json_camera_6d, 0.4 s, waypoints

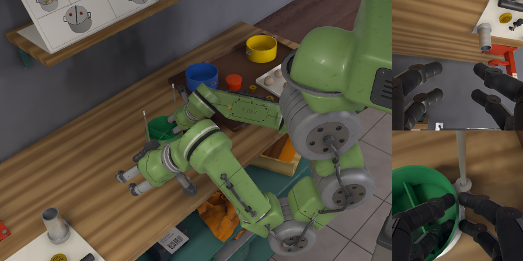R -50 -17 1444, -30 25 92, 86 -33 38, 2, tips 18 -9 146, 18 8 147, -18 8 146, -18 -10 147. L -131 90 991, -58 25 77, -54 59 -60, 35, tips 18 26 147, 18 -26 146, -18 -26 146, -18 26 146. Base. Camera 997, -6 -74 -67
{"right": {"position": [-0.050, -0.017, 1.444], "rotation": [-0.401, -0.909, 0.116, 0.865, -0.333, 0.376], "gripper": 0.002, "thumb": [0.018, -0.009, 0.146], "index": [0.018, 0.008, 0.147], "middle": [-0.018, 0.008, 0.146], "ring": [-0.018, -0.010, 0.147]}, "left": {"position": [-0.131, 0.090, 0.991], "rotation": [0.603, 0.770, 0.208, -0.543, 0.587, -0.600], "gripper": 0.035, "thumb": [0.018, 0.026, 0.147], "index": [0.018, -0.026, 0.146], "middle": [-0.018, -0.026, 0.146], "ring": [-0.018, 0.026, 0.146]}, "base": [0.000, 0.000, 0.000]}

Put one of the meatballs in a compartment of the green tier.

{"right": {"position": [-0.050, -0.017, 1.445], "rotation": [-0.401, -0.909, 0.116, 0.865, -0.333, 0.376], "gripper": 0.014, "thumb": [0.018, -0.014, 0.147], "index": [0.018, 0.015, 0.147], "middle": [-0.018, 0.014, 0.147], "ring": [-0.018, -0.014, 0.147]}, "left": {"position": [-0.131, 0.090, 0.991], "rotation": [0.603, 0.770, 0.207, -0.543, 0.587, -0.601], "gripper": 0.036, "thumb": [0.018, 0.026, 0.147], "index": [0.018, -0.026, 0.147], "middle": [-0.018, -0.026, 0.147], "ring": [-0.018, 0.026, 0.147]}, "base": [0.000, 0.000, 0.000]}
